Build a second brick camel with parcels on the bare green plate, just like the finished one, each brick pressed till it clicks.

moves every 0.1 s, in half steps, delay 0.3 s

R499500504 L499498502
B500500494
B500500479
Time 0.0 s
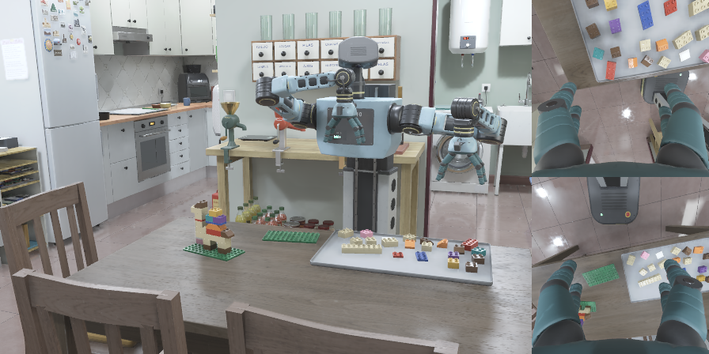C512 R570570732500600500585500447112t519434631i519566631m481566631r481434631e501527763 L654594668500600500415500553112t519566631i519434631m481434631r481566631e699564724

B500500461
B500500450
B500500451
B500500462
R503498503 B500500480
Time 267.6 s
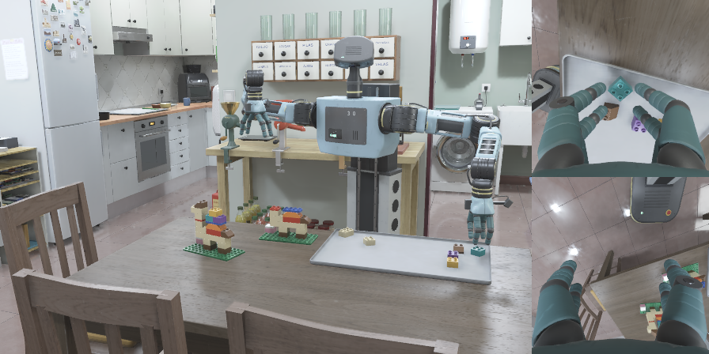C512 R488570797500600500574500433112t519434631i519566631m481566631r481434631e485550865 L664638650500600500487500401037t519526631i519473631m481473631r481526631e691562718

L499528502
L499540502t500495500m500505500r500495500
L501540504t500495500i500506500m500505500r500495500
L501534502t500495500i500506500m500505500r500495500
L499524502t500495500i500506500m500505500r500495500
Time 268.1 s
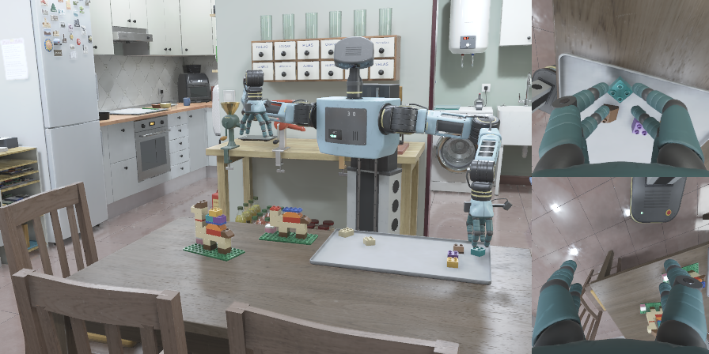C512 R488570797500600500574500433112t519434631i519566631m481566631r481434631e485551864 L664642650500600500487500401027t519522631i519478631m481478631r481522631e691563717

Lt500495500i500506500m500505500r500495500
Lt500495500i500506500m500505500r500495500
L501500502t500495500i500506500m500505500r500495500
Lt500499500i500501500m500505500r500495500
Lm500505500r500495500
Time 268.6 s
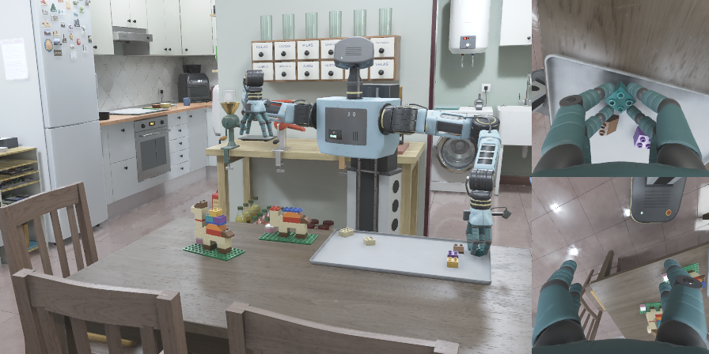C512 R488570797500600500574500433112t519434631i519566631m481566631r481434631e485551864 L664647650500600500487500401013t519515631i519486632m481484631r481516631e690563715

Lt500497499i500504498m500501499r500498499
L500494500t500486495i500521491m500516493r500483492
L499486502t500479489i500531482m500527484r500472483
L497470503t500478488i500534479m500531481r500469481
L488452507500502500500
L462436516500510500500t499481490e508500517
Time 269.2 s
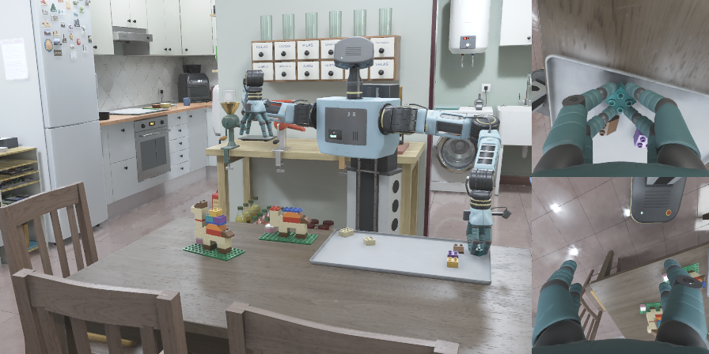C512 R488570797500600500574500433112t519434631i519566631m481566631r481434631e485551864 L664647650500600500487500401008t519512631i519488631m481488631r481511631e690563716

L432428526500520500500t499480489i500534477m500530480r500470480e505502512
L400428535500526500500t499477487i500538474m500534477r500466477
L379432543500528500500t499474484i500540469m500537472r500463472
L362442549502528501500t499473483i500542467m500538470r500462470
L357450554501528502500e476496453
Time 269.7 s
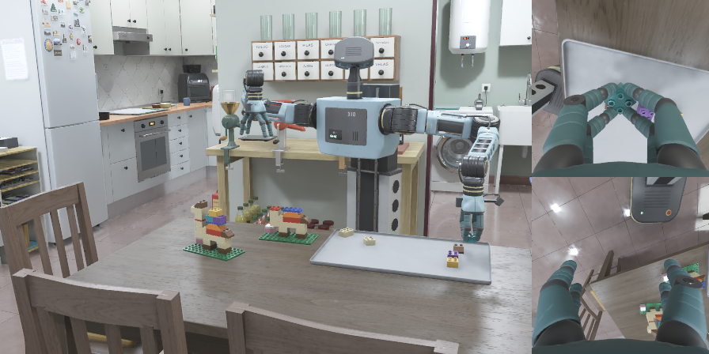C512 R488570797500600500574500433112t519434631i519566631m481566631r481434631e485551864 L654634654500600500478500402005t519510630i519489631m481490630r481510630e691562718

L352456554501528502500r500462471
L352460554501528502500
L351464554502526501500
L350468556502526501500
L348470557501526502500
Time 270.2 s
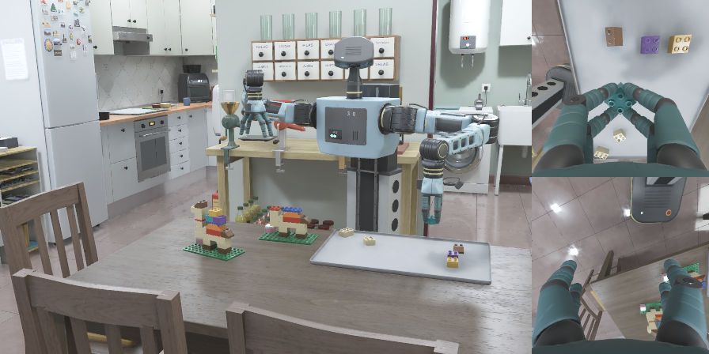C512 R488570797500600500574500433112t519434631i519566631m481566631r481434631e485551865 L624623664500600499459500409004t519510630i519489631m481490630r481510630e686560708

L350474556501526502500
L349476558501526502500e382464413
L349478558501526502500e365460420
L348478555499526502500
L348480555499526502500
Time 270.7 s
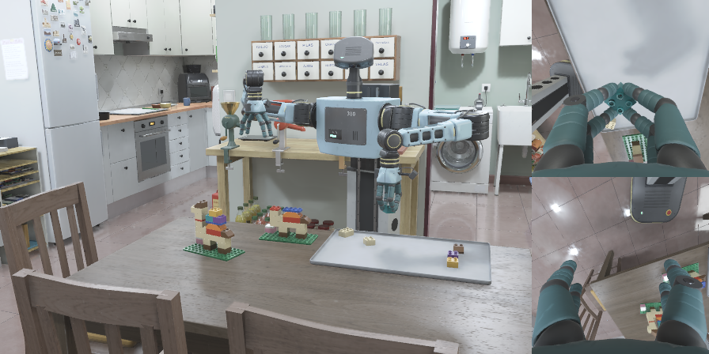C512 R488570797500600500574500433112t519434631i519566631m481566631r481434631e485551865 L595618675501600500444500417004t519510630i519489631m481490630r481510630e672555692

L348484557501526502500
L348486557501526502500
L348488557501526502500
L348490557499528502500
L348494557499530502500e343496524
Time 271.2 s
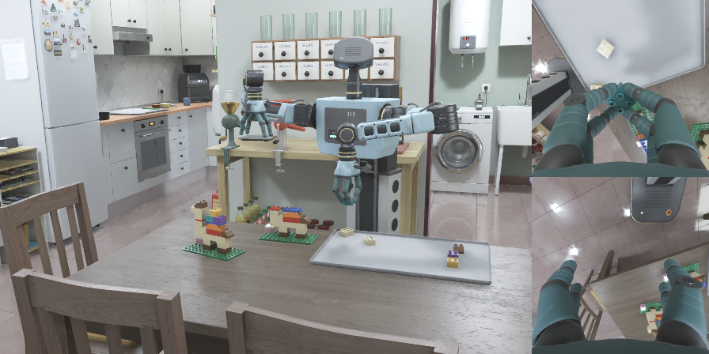C512 R488570797500600500574500433112t519434631i519566631m481566631r481434631e485551864 L560613687501600500428501431004t519510630i519489631m481490630r481510630e634547677

L349500558501530504500e351500537
L366506552501530504500t499474484
L389512544501528504500
L423522529499520504500
L453530517499514504500
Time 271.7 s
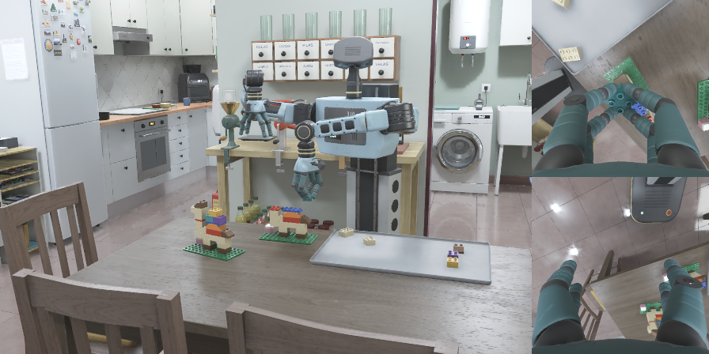C512 R488570797500600500574500433112t519434631i519566631m481566631r481434631e485551865 L530612698501600500416501446004t519510630i519489631m481490630r481510630e607546681

L479530508
L493522504
L499512502t499479489i501536475m501532478r501468478
Lt499482491i501532480m501528482r501472483
Li501532479m501528482r501472483
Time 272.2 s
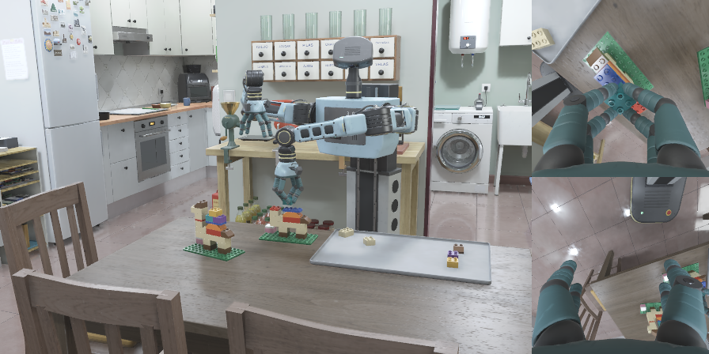C512 R488570797500600500574500433112t519434631i519566631m481566631r481434631e485551865 L517618703500600500410500457004t519510630i519489631m481490630r481510630e591550688

Li501532479m501528482r501472483
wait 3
Li501532479m501528482r501471482
L504500499i501532479m501528482r501471482
L505500497i501533479m501528482r501471482
Li501533479m501528482r501471483
L504498499t498482491i501533479m501528482r501471483
Li501532479m501528482r501471482
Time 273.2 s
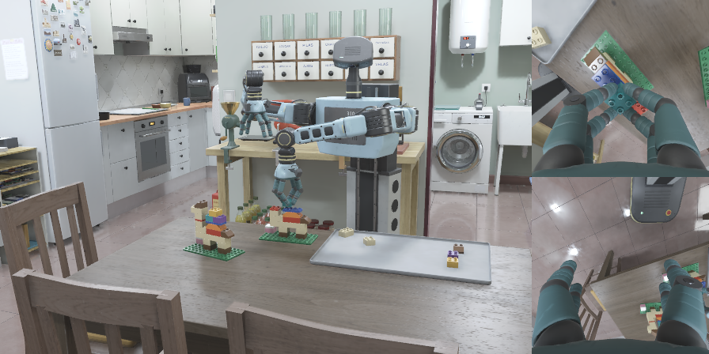C512 R488570797500600500574500433112t519434631i519566631m481566631r481434631e485551865 L517619703500600500410500457005t519510630i519489631m481490630r481510630e591550688

Li501532479m501528482r501471482
Li501532479m501528482r501471482
L504502501500502500500i501532479m501528482r501471482
L503506505500504500500i501532479m501528482r501471482
L503508505i501532479m501528482r501471482
L503508505500504500500i501532479m501528482r501471482
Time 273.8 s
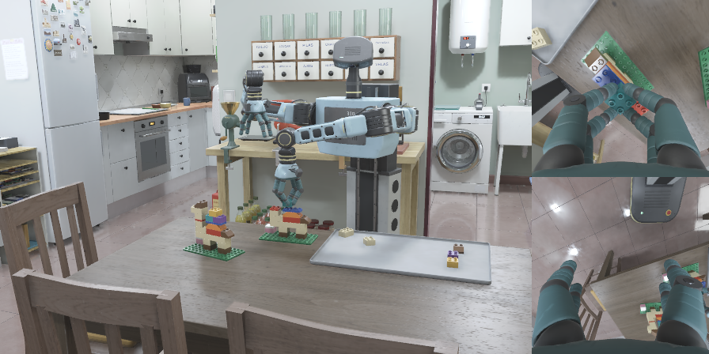C512 R488570797500600500574500433112t519434631i519566631m481566631r481434631e485551865 L517619703500600500410500457005t519511630i519489631m481490630r481510630e591550688

Li501532479m501528482r501471482
L502504501i501532479m501528482r501471482
L502502499500500500500i501532479m501528482r501471482
Li501532479m501528482r501471482
L502500499i501532479m501528482r501471482
